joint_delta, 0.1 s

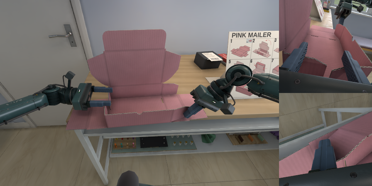R joints 72 67 -76 109 -74 67 -145, 429 -214 38, 4 53 -85, -3 85 53, 0. L joints 67 47 -84 81 -11 55 -104, 508 89 80, 0 -100 -9, -100 0 -2, 68. Torso joints 344. Base. Head -4 40. Camera 112 -6 422, 76 -5 -64, -7 -100 0

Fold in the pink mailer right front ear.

R517438490437494506502500 L496495495489497505502501 T501 B500500500
